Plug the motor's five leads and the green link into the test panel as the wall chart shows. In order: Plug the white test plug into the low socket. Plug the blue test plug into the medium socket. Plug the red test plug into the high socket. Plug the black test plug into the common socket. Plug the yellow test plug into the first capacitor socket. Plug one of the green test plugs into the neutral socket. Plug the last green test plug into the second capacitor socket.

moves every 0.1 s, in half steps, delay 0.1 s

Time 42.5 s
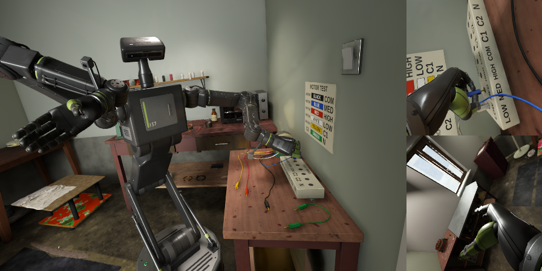C516 R422512346525513404406527479096t515488623i521606624m504606625r487607622l472604602e369470390 L593598459572559536455500589002t518467607i519443608m507456568r490458560l478460555e555537532

L500502500t501495497i500504498
L501506498t502492496i501507497m500500499r500500499l500500499
L498510499t502490495i502508496m500500497r500499497l500499498
L497510501i502509496
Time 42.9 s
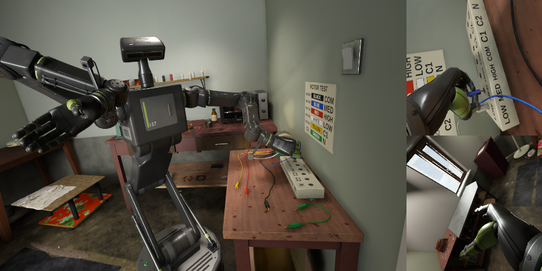C516 R422512346525513404406527479096t515488623i521606624m504606625r487607622l472604602e369470390 L593599458572559536455501589002t517466607i519443608m507456568r490458560l478460555e555537532

L499508502m500500497l501499498
L498506503t502488494i501511494m500499498r500499498l500499498
Lt502486492i501512493m500499498
L498504503t503484491i501514491
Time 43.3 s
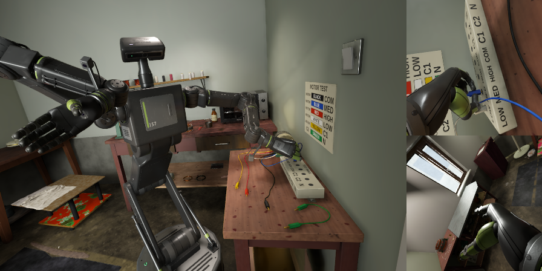C516 R422512346525513404406527479096t515488623i521606624m504606625r487607622l472604602e369470390 L593600458573559536455501589002t517466607i520444608m507456564r490457557l478458552e555538531

Lt503483490i500516490
Lt505481488i501517488
Lt506480487i503518488
hold
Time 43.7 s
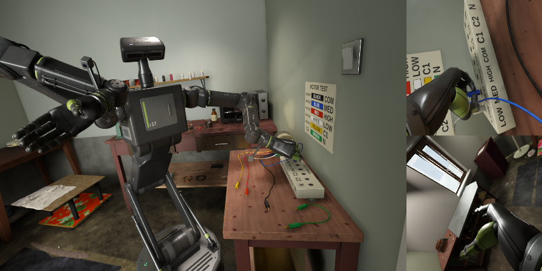C516 R422512346525513404406527479096t515488623i521606624m504606625r487607622l472604602e369470390 L593601458572559536455501589002t516466607i519444608m507455563r490457556l478458551e555538531

L499502502i504517489
L499504502
L499506502
L499508502
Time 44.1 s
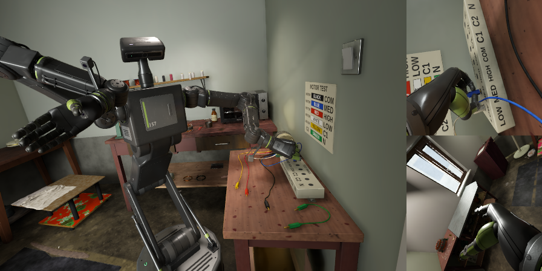C516 R422512346525513404406527479096t515488623i521606624m504606625r487607622l472604602e369470390 L593601459572559536455501589002t517466607i519444608m507455563r490457556l478458551e555538531

L499512502
L498512503
L496512502e501500491
L498516503
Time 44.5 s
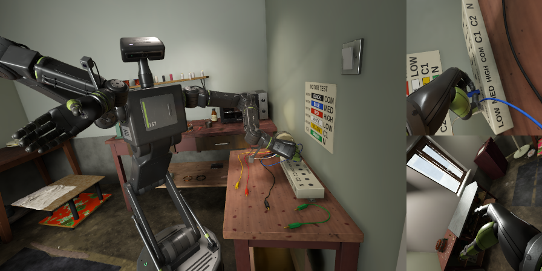C516 R422512346525513404406527479096t515488623i521606624m504606625r487607622l472604602e369470390 L593602459573559536455501589002t518466607i518444608m507455563r490457556l478458551e555539531

L498516503
hold
hold
L498510503
L498504503
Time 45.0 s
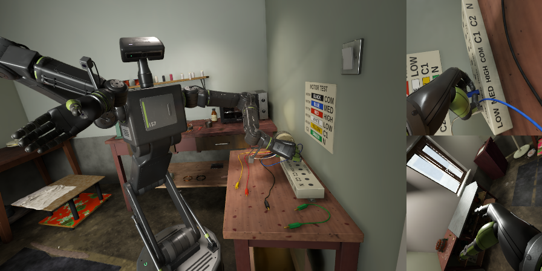C516 R422512347525513404406528479096t515488623i521606624m504606625r487607622l472604602e369470390 L593602458573559536455501589002t517466607i518443608m507455563r490457556l478458551e555538530

L498500503
L499496502
L499494502
L499492502
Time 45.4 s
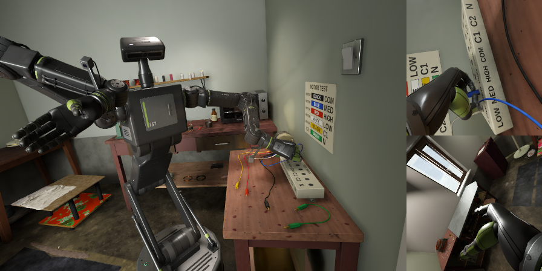C516 R423512346525513404406527479096t515488623i521606624m504606625r487607622l472604602e369470390 L593602458572559536455500589002t517466607i518444608m507455563r490457556l478458551e555538531

hold
Lt504481487i504516490
Lt504479486i504517489
hold
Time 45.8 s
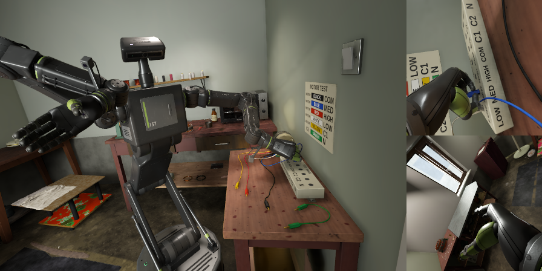C516 R423512346525513404406527479096t515488623i521606624m504606625r487607622l472604602e369470390 L593602459572559536455500589002t518466607i518444608m507455563r490457556l478458551e555538531

Lt503484490i503513492
L497496501t501494497i501505498
Lt500501500i500499500
L497498501t500504501i500497500
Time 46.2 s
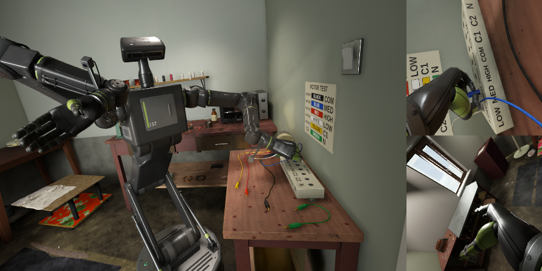C516 R423512346525513404406527479096t515488623i521606624m504606625r487607622l472604602e369470390 L593602459572559536455500589002t519466607i518444608m507455563r490457556l478458551e555538531

L496498499t500506501i499494500
L489496495t500507500i499490499m500501505r500502503l501502503
L478490490t499503499i499493500m500501506r500501503l500501503
L459484482496498502500m500500506r500502507l500501504
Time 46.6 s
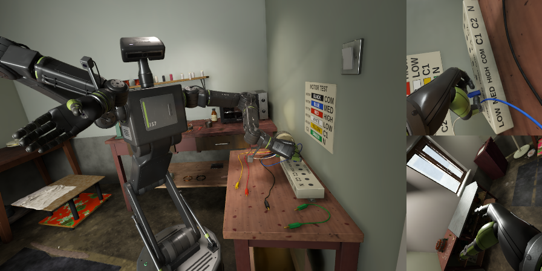C516 R422512347525513404406527479096t515488623i521606624m504606625r487607622l472604602e369470390 L592601458572559536455500589012t519473608i518436608m507456565r490458558l478459553e555538530

L440480475491494506500t499499499m500500506r500500504
L424480466480488516500m500501505r500500504l501502504
L419482463469480525500r500500502e502508468
L422488465464478529500m500500502r500500502l501501503e500510471
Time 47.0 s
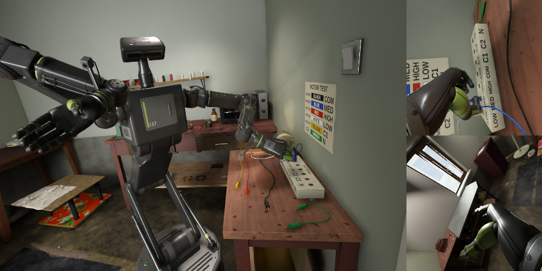C516 R422512346525513404406527479096t515488623i521606624m504606625r487607622l472604602e369470390 L578598451565568533449506586012t517472607i517434608m507456573r490459563l478461557e555540526

L429490470462476528500e498514477
L436494474463476531500r500501501e497516483
L440494475463478531500r500501501e496516488
L442496476462478528500e496518492
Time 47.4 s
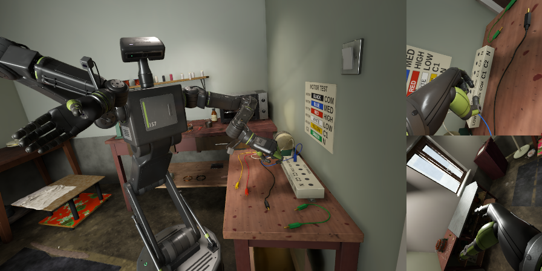C516 R422512346525513404406527479096t515488623i521606624m504606625r487607622l472604602e369470390 L563597444542588521432515572012t517472607i517434608m507456574r490459565l479461559e555542521

L445496478462478528500e493520496
L446500476461478529500e492522497
L448502477462478528500e492524497
L449502478464478529500e491526499
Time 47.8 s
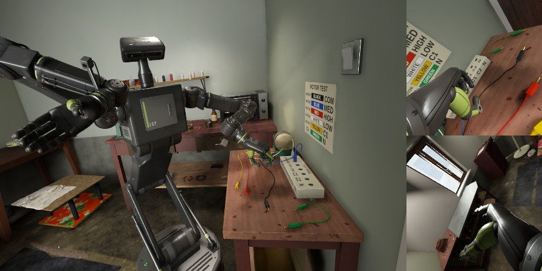C516 R422512346525513404406527479096t515488623i521606624m504606625r487607622l472604602e369470390 L550597438520598499418517555012t517472607i517434608m507456574r490460566l479461559e554547520

L451504480464476529500e490528501
L451508480461476529500e486530503
L451512480461478529500
L457516481463480526500
